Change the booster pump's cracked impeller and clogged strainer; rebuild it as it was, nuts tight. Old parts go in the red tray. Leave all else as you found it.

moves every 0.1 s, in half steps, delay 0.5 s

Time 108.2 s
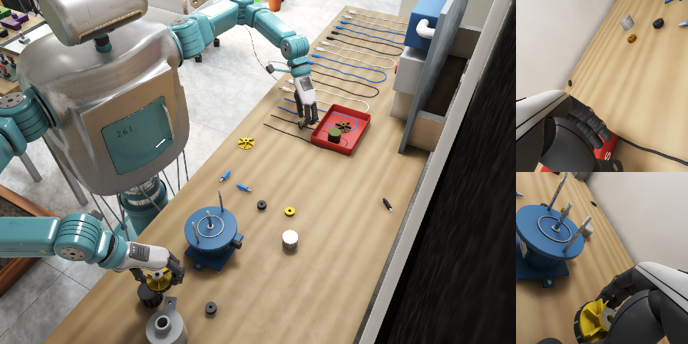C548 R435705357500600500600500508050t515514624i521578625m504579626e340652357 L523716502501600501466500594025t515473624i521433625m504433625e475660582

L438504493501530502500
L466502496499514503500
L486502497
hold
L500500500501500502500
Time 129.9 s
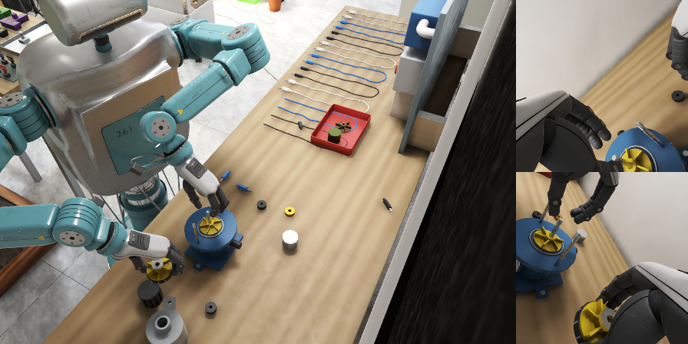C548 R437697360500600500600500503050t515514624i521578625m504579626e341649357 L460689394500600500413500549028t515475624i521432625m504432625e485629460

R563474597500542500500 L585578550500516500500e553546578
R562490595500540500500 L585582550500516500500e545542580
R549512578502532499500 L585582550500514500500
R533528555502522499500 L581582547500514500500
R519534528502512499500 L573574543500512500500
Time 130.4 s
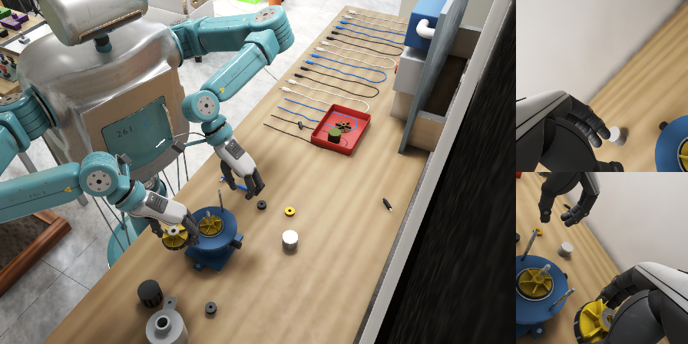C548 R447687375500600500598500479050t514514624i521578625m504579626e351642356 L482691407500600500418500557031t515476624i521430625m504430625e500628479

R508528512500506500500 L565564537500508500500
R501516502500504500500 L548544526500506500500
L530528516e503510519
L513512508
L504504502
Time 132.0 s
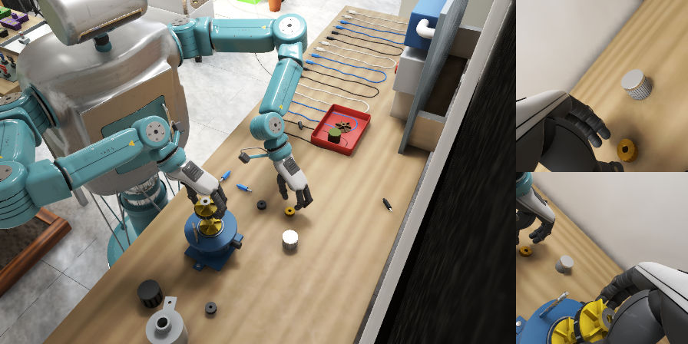C548 R460692396500600500587500451050t515514624i521578625m504579626e381639362 L511723422500600500429500571031t515476624i521430625m504430625e514646506

Lt500501500i501503500m499500500
L500500500500500500500i501503501m500499500
Li500504501
Li500505500
Lt500498500i500502499m500501500
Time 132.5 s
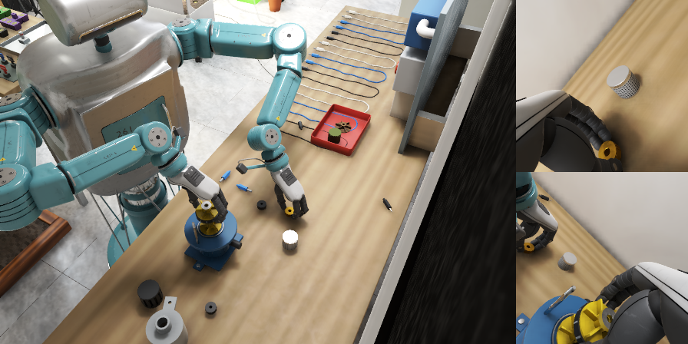C548 R460696396500600500587500451050t515514624i521578625m504579626e381640362 L510729420500600500429500570023t515472624i521433625m504435625e513651501

Lt501493498i500504498m500502499
Lt501490498m500503499
R500502500 L500498500500502500500t501492498i499504499
R500514500 L498482501500504500500t501492498i499506498e501482504
R500526500 L494462499500512500500t501490498i499507498m500503499
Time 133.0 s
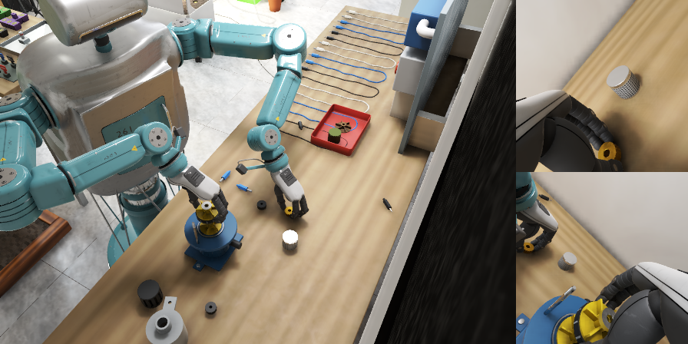C548 R460696396500600500587500451050t515514624i521578625m504579626e381640362 L510729420500600500429500570023t515474625i521437626m504434625e513651501

R498532501 L474440493500538500500i500508498
R498532501 L452428488500568500500
R500526500 L435426485500586500500t501489497m501504499e498446525
R500520500 L430434484501592502500t501487496i499509497e492442505
R500512500 L434444483501580502500t501485496i499510497m500505498e491450497
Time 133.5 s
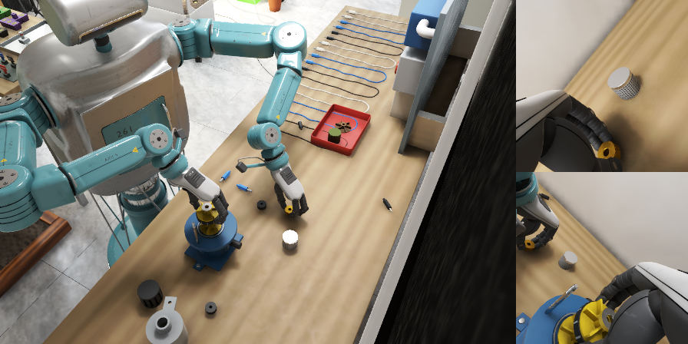C548 R460698396500600500587500451050t515514624i521578625m504579626e381641362 L510727420500600500430500572020t515471624i521437625m504435625e513650502

L444454484498560501500e493470493
L465472490498534501500t501488497i499509497m500504498e496484493
R500502500 L486490497t501490498i499507498
hold
Lt501490497m500503499
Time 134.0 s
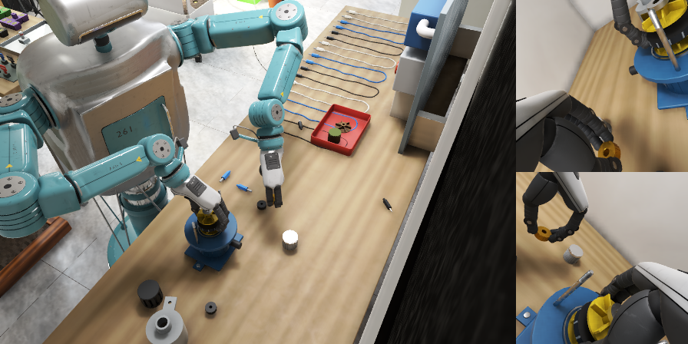C548 R460704396500600500587500451050t515514624i521578625m504579626e382645361 L496710417500600501488500599019t515471624i521437625m504436625e513638506

hold
Rt501510499i500494499m501497499
R500502500500498500500t500501500i500499500m500499500
Rt500499500i500501500m500501500
R500502500500500500500t500499500i500502500m500502500
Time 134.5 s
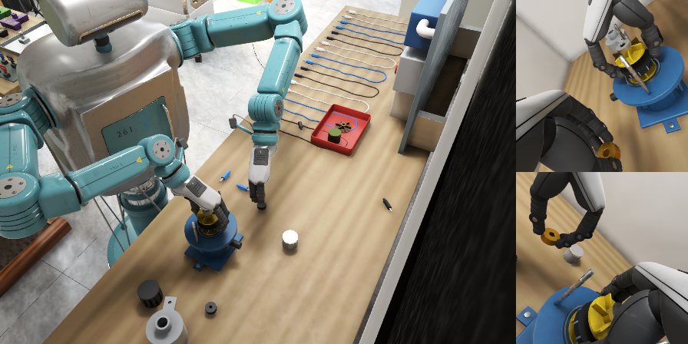C548 R460704396500600500587500451050t515514624i521578625m504579626e382645361 L490705415500600500509500600019t515471625i521438625m504436625e512633505

R500490500500502500500t500499500i500502500m500502500
R500462500t500498500i500503500m500503500
R500436500t500493500i500507500m500507500e491460501
R499428498t500494500m500506500e491454504
R493438483500498500500t500497500i500503500m500503500 L493492497500488500500e498500494
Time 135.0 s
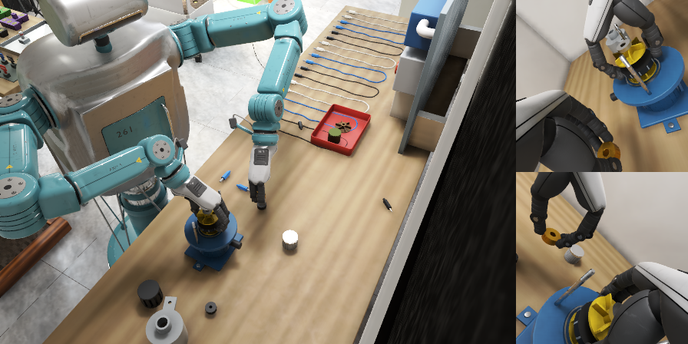C548 R460705396500600500587500451053t515512624i521580625m504581626e382645361 L490705415500600500509500600019t515471624i521437625m504436625e512633505

R485464455500494500500t500494500i500506500m500506500 L481476489502462499500e496498483
R476488427500488500500t500489500i500511500m500511500 L470460479502436499500e493500464
R466508405500484500500t500487500i500512500m500512500 L465450473500416500500t500489497e485494441
R462520391501482502500i500508500 L465450473498402501500t500488497i500508498e470474417
R461526385500478500500 L465452475498396501500t501486496i500509497m501504498e453458402
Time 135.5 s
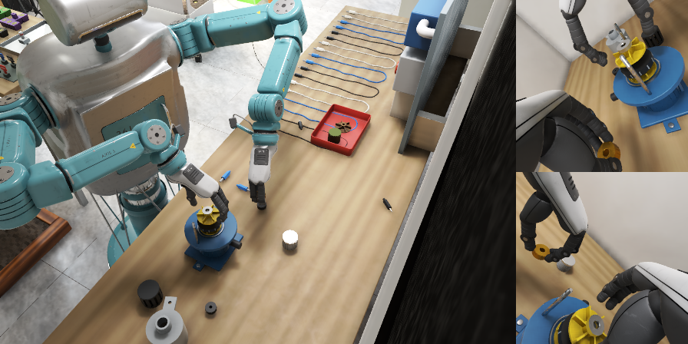C548 R460692395500600500587500451066t515506625i521587625m504588626e381639362 L490705415500600500508500600019t515471624i521437625m504436625e512633505

R459528383500476500500 L466456477499396498500e438456395
R459530386500476500500 L466460477500398500500e426462393
R461530385500478500500 L465464475500398500500e413466397
R462530386497478499500 L462468475500396500500e404476400
R463530393497480499500 L458476472502396499500e409510404
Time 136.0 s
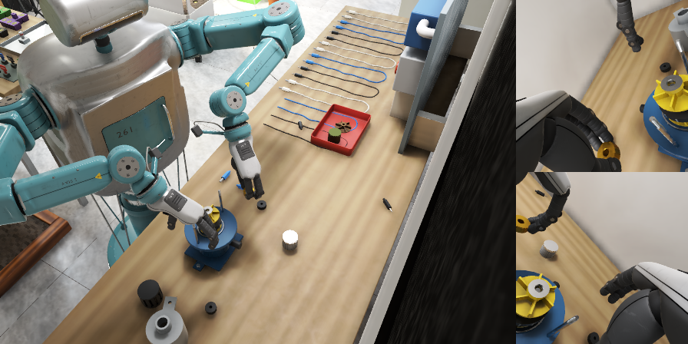C548 R452692373500600500593500462093t515492624i522601626m504600626e363641357 L482694410500600500444500583019t514471624i521438626m504436625e508631494

R468534407500484500500e493514500 L455488467500398500500e415550407
R476532430500488500500e500522500 L452504467500400500500e408552414
R485530459497492499500 L450520468503404501500e387536426
R492522481 L456524469502416499500e383522445
L472524480497444499500e425522465
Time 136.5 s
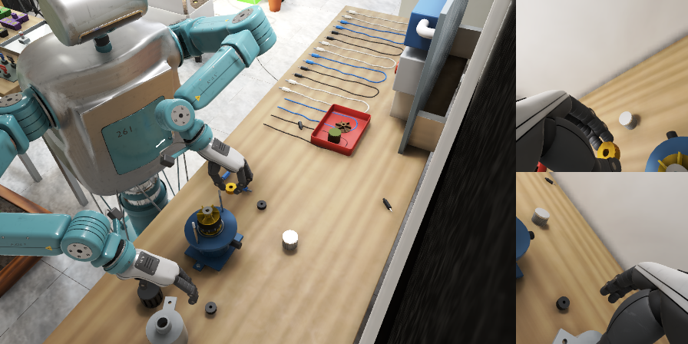C548 R442700343500600500598500482094t515492624i522601626m504601626e347647356 L473684403500600499400500504019t514471624i522438625m504436625e489622467

L491520494496470498500e471518485
L503514501497488499500t502488497i499507498m500504499e498508497
Lt502491498i499506499m500503500
hold
Lm500503499
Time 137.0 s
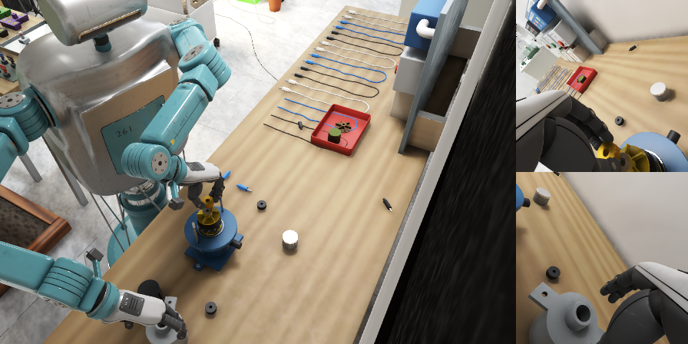C548 R437707330501600500599500489094t515492624i522601626m504601626e346652356 L460687395500600501429501429019t514471624i522438625m504436625e462632446

L500500500i500507498
R500502500
hold
R500502500
hold
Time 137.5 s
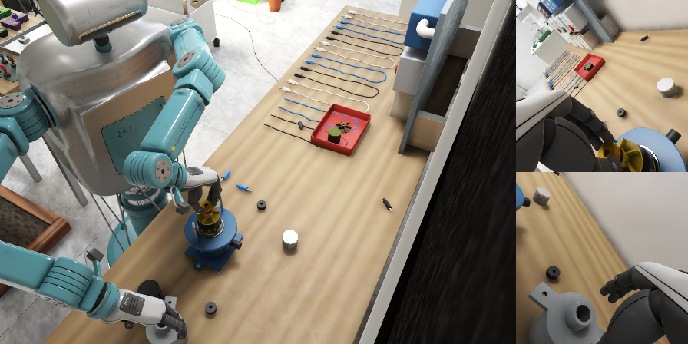C548 R437707330500600500599500489094t515492624i522601626m504601626e346652356 L460690395500600499436500424019t515471624i521437626m504435625e458634445

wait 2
R507512514501496502500
R512526526501492502500
R511538524500492500500
R505540516500494500500t500503500i500498500m500498500
R503536508t500505500i500496500m500496500
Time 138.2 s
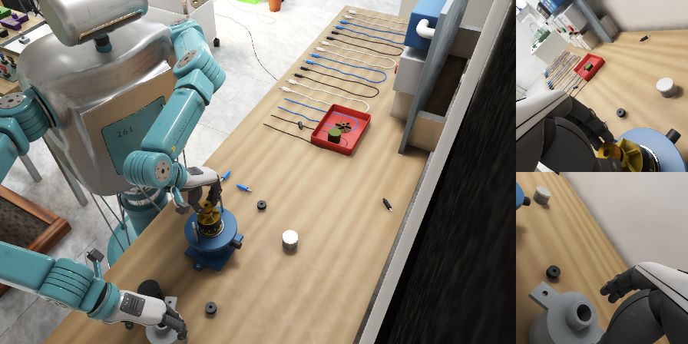C548 R437707330500600500599500489094t515492624i522601626m504601626e346653356 L460690395500600499435500424019t515471624i522438626m504436625e459634445

R501526502t500505500i500496500
R500514500t500504500i500497500m500496500
R500504500500498500500t500505500i500497500m500496500
Ri500497500m500496500
R500500500500500500500t500504500i500497500m500496500
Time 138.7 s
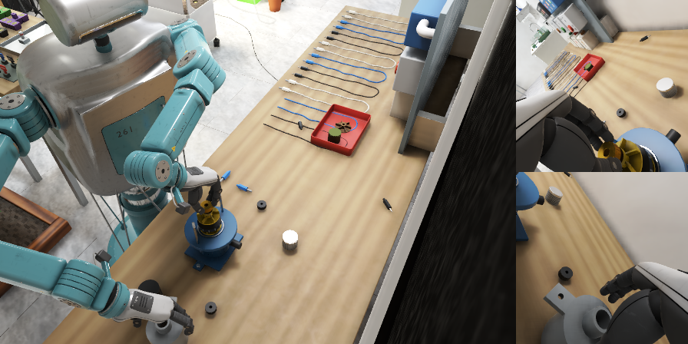C548 R439714335500600500600500494092t515493624i522600626m504600626e348656356 L460690395500600499435500424019t515471624i522438626m504436625e459634445

Rt500504500i500497500m500495500
Rt500499500i500497500m500495500
Ri500497500m500501500
Rt500507500i500498500m500499499
Rt501516500i499495500m500497499
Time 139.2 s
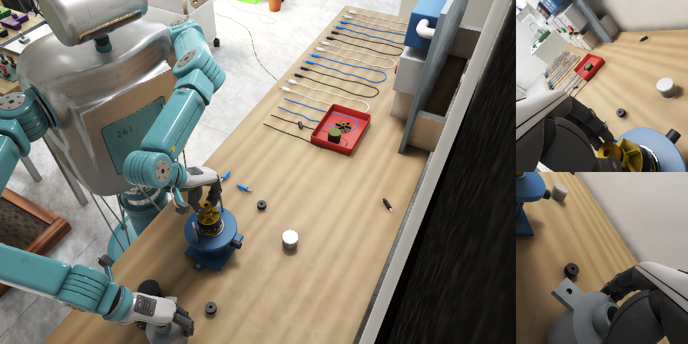C548 R439717335499600500600501496077t515501624i521593626m504593626e349657356 L460690395500600499435500424019t515471624i522438626m504436625e459634445

Rt501522500i499491501m500494500
Rt501519500i499489501m501493500
Rt500519499i500487500m501491499
hold
R500498500
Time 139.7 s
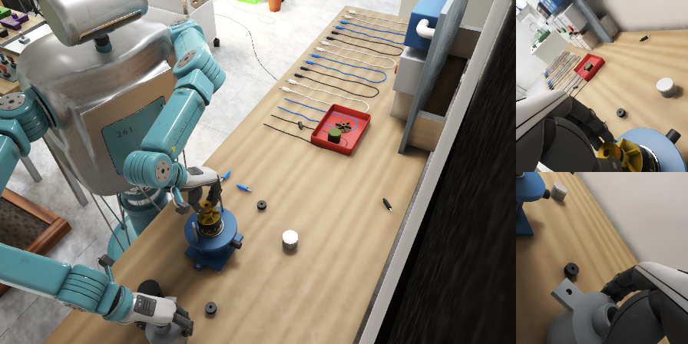C548 R439717335499600500600501495074t515503624i521591626m504592625e349657356 L460690395500600499435500424019t515471624i522438626m504436625e459634445

hold
hold
hold
R500482500500498500500
R502466503
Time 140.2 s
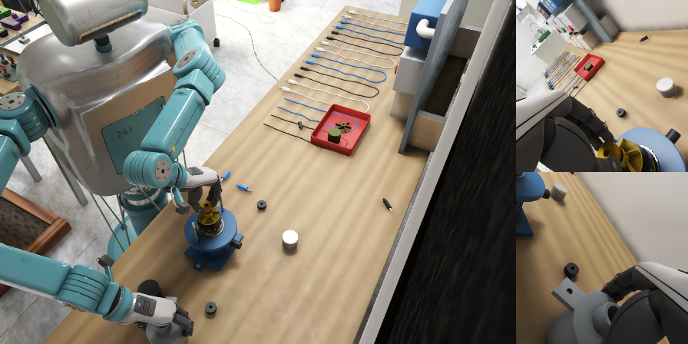C548 R439717335499600500600501495071t515504625i522590626m504591625e349657356 L460690395500600499435500424019t515471624i522438626m504436625e459634445

R507452522499490498500e497476499
R515448541500484500500
R517458551500482500500 L500500500
R517472548500486500500
R510486529500492500500
hold
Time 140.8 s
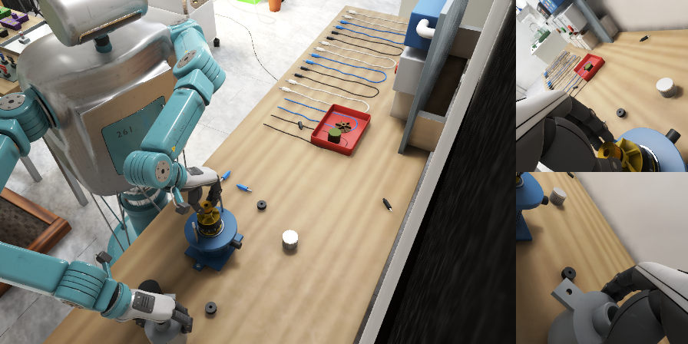C548 R440713335500600500600500497071t515504624i522590626m504591625e348656356 L460690395500600499435500424019t515471624i522438626m504436625e459634445

hold
hold
L499502496503510501500
L500504493503518501500
Rt502520499i499489500m500492500 L499506496501516502500e509508499
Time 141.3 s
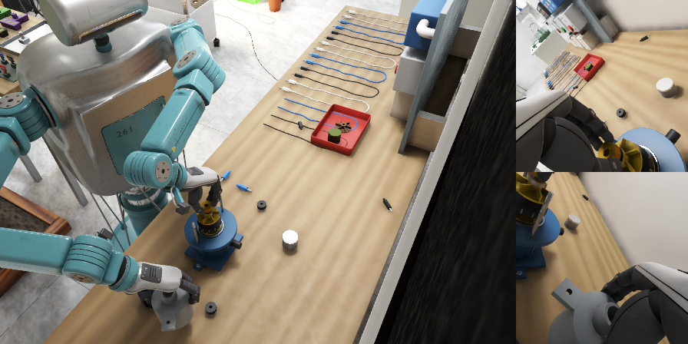C548 R443705345500600500600500508071t515504624i522590626m504591625e349652356 L460690395500600499435500424019t515471624i522438626m504436625e458634445

L500506500
L501506502
L500504500
L500504500
hold
Lt501490498m500503499
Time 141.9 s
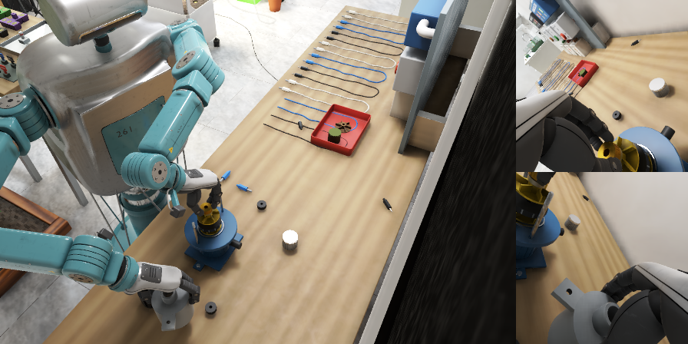C548 R443705345500600500600500508071t515504624i522590626m504591625e350652356 L460691394500600501429500430019t515471624i522438626m504436625e459634445

Lt501488497i499507497m500504498
Lt501487496i499508497
L500502500500510500500t501486496i499509497
L500502500500528500500e523500506
L500502500500542500500m501504499e537508509
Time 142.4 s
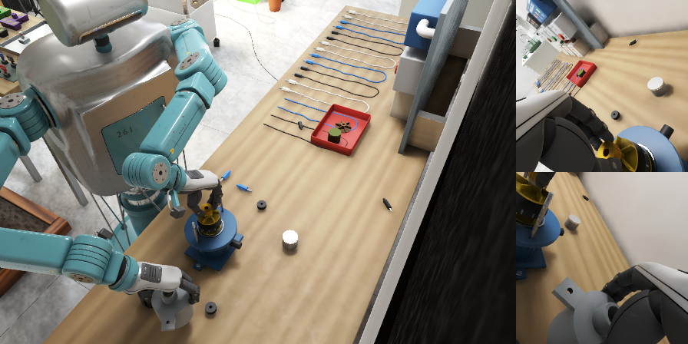C548 R443705345500600500600500508071t516504625i521590626m504591625e349652356 L460691394500600500428500430019t515471624i522438626m504436625e459635445

L497502499500548500500e538508511
L497502499500550500500
Rt500519499 L497502499500550500500e534494516
L498500501500548500500
L498500501500548500500
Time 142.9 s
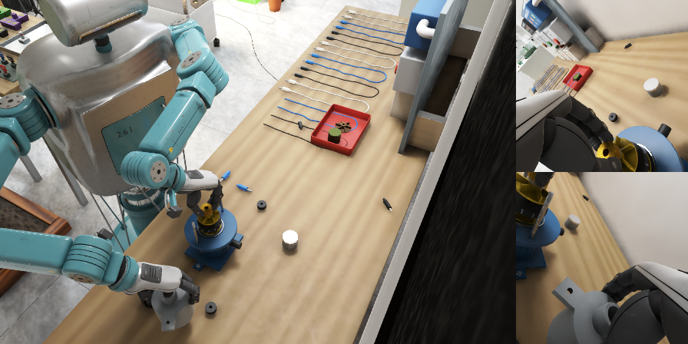C548 R443705345500600500600500508071t516504625i521590626m504591625e349652356 L460692394500600500423500437019t515471624i521438625m504436624e461635445

L500500500500544500500e536504519
L500500500501534502500t501488497i499508498
L500502500501522502500t501491498i499506498m500503499
hold
hold
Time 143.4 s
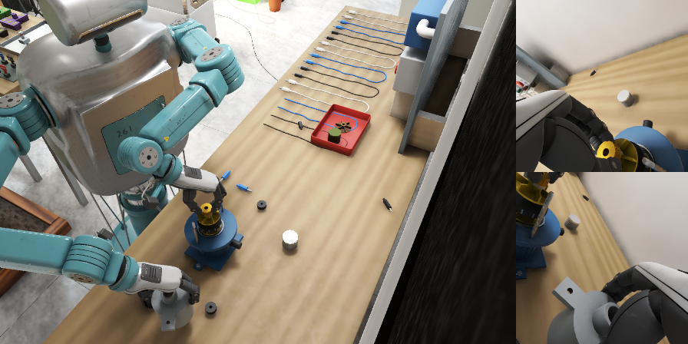C548 R443705345500600500600500508071t516504625i521590626m504591625e350652356 L460692394500600501404500471019t515471624i521438625m504436625e471634449

Lt501489497i500507498m500504499
Lt501490497i500506498m500503499
L500500500t501488497i500508498m500504499
L500498500500496500500t501487497
L500494500500492500500t501491498i499506498m500503499
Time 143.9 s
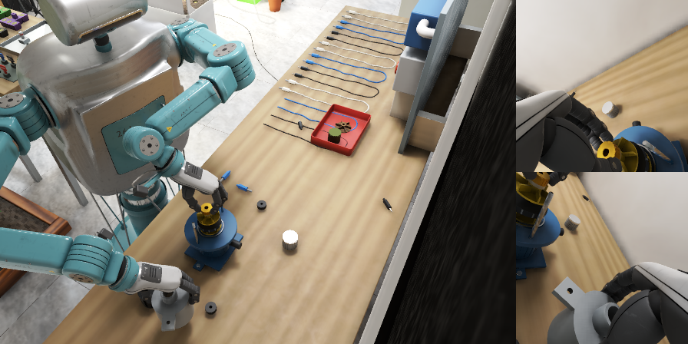C548 R443705345500600500600500508072t516504624i521590626m504591625e350652356 L459692394500600501400500502019t515471624i521437625m504436625e476635452

L501496502500488500500
L501498502500484500500
L500502500
Rt499519499 L500504500
L500506500
L500506500
hold
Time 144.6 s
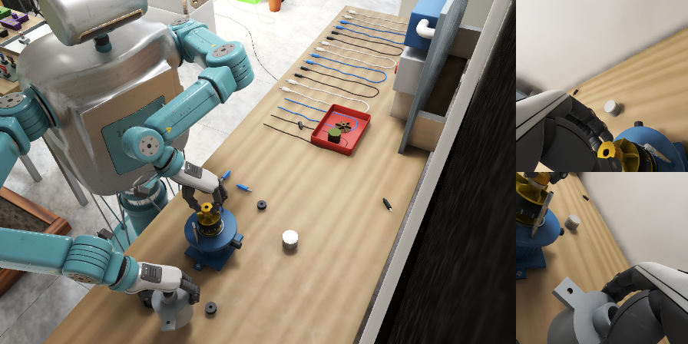C548 R443705345500600500600500508072t516504624i521590626m504591625e350652356 L460691394500600501400500496019t515471624i521437625m504436625e476635452

Lt501489497i500507498m501504499
Lt501488497i500508498
Lt501486496i499509497
Lm500505498
L500504500500494500500t501482495i499511497m500506498
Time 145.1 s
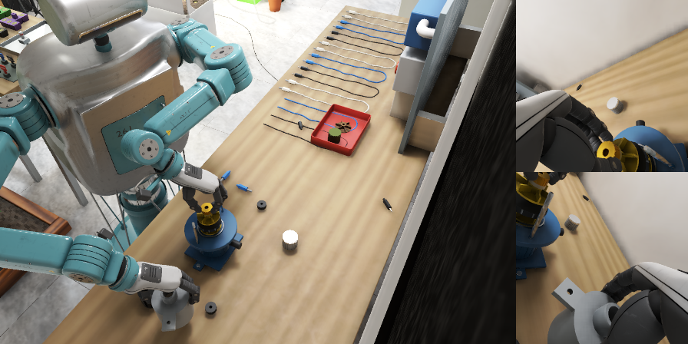C548 R443705345500600500600500508072t514504624i521590626m504591625e350652356 L460692394500600501400500492019t515471624i521437625m504436625e475636451

L501504502500480500500t502478492i499514495m500508497
L501506502500468500500
L500506500500464500500
L500506500500462500500
L500504500499460498500t502479493e473504489
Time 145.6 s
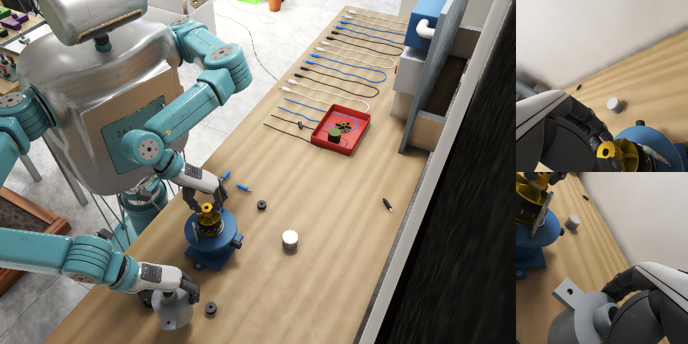C548 R443705345500600500600500508072t514504624i521590626m504591625e350652356 L460692394500600501400500492019t515471624i521438625m504436625e475636451

Rt502519499 L501502502500466500500t501485496i500510497m501505498e475492490
L500500500500480500500t502483495i500511497m501506498
Lt502485496i500510497
hold
hold
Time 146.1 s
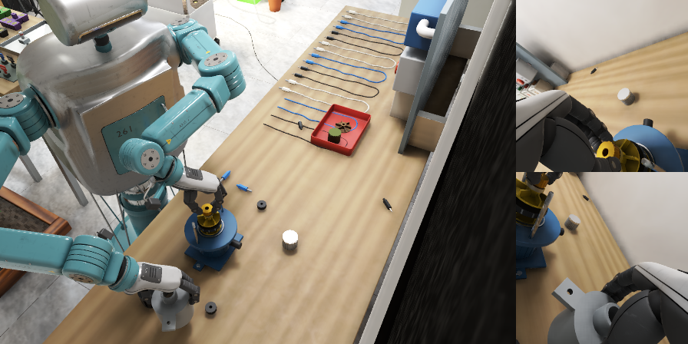C548 R443705345500600500600500508072t514504624i521590626m504591625e350652356 L460693394500600501406500466018t514470624i521438625m503436625e470639448

L503500501500490500500
L503502501500480500500e485496495
L501504502500476500500
L500504500500474500500e480498494
L500508500500474500500
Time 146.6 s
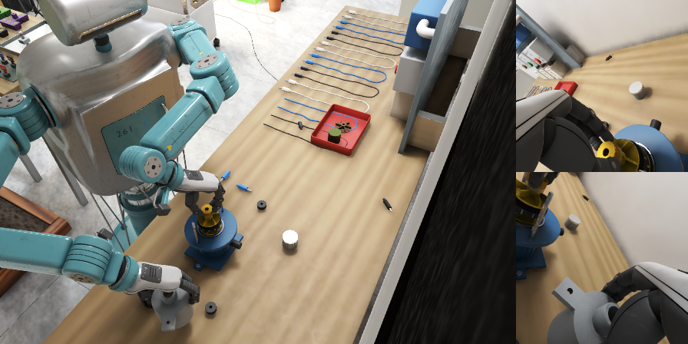C548 R443705345500600500600500508072t515504624i521590626m504591625e350652356 L460693394500600501413500451018t515471624i522438625m504436625e467638447

L500510500500478500500t502483495e481502493
L500508500500488500500t502481494i499512496
Lt502479492i499513495m500507497
Lt502484495i499509497m500505498
hold
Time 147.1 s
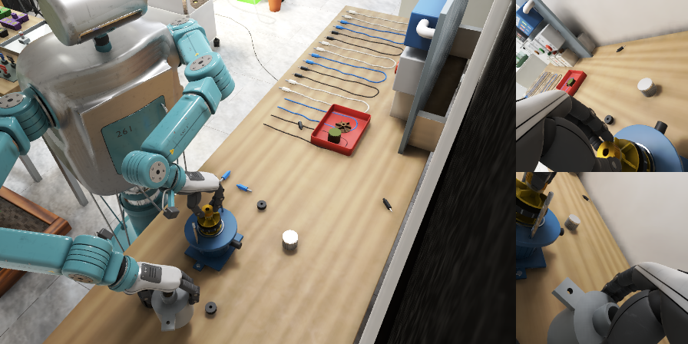C548 R443705345500600500600500508072t515504624i521590626m504591625e350652356 L460694394499600501422500438018t515471624i522438625m504436625e463638445

hold
L498502501500548500500t502486496i499508497e539502513
L498502501500598500500t502488497i499507498e575502527
L497500499498622501500
L497502499501624502500t500486496i499508498e586494547
L496502501501624502500t500485496i499509498
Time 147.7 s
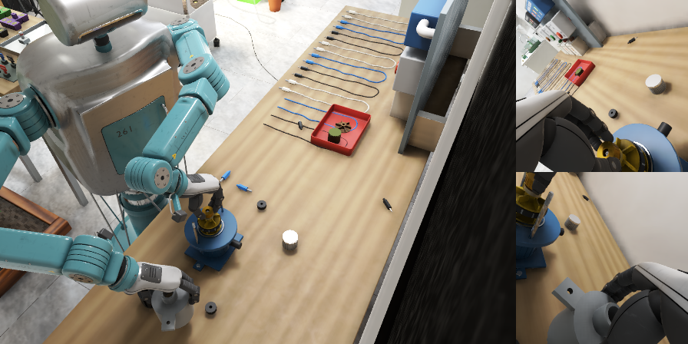C548 R443705345500600500600500508072t515504624i521590626m504591625e350652356 L460695394500600500428500430018t514471624i522438625m504436625e461638445

L496502501501624502500
L497500502498624501500i500509497
L498502504499624503500
Rt500519499 L498502504501622502500t500486496e574514581
L498502504501620502500
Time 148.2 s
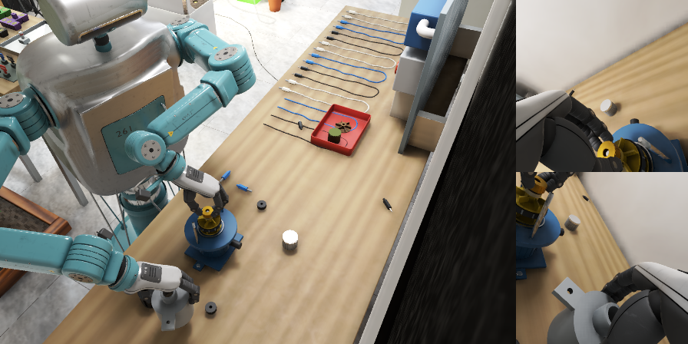C548 R443705345500600500600500508072t515504624i521590626m504591625e350652356 L460695394500600501401500512019t516471624i521438625m504437624e477637452

L501502504499610503500e544518560
L501502504499598503500
L502502503500592500500
L502502503501590502500
L502502503501588502500e498538489
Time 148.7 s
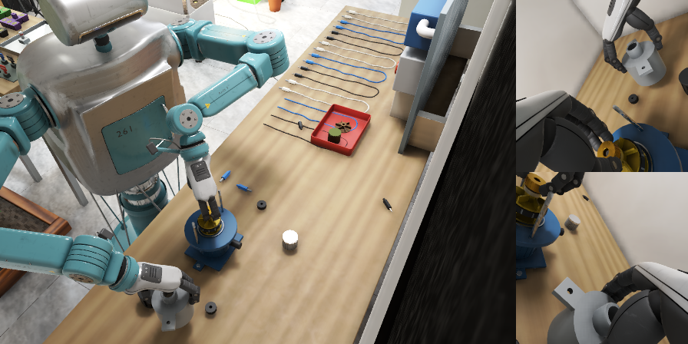C548 R443705345500600500600500508072t515504624i521590626m504591625e350652356 L459695395500600501457499590018t515471624i521438625m504436625e498638470

L503502501500592500500
L503502501500600500500
L504502502500608500500e456530436
L503502501500616500500
L504502499500620500500
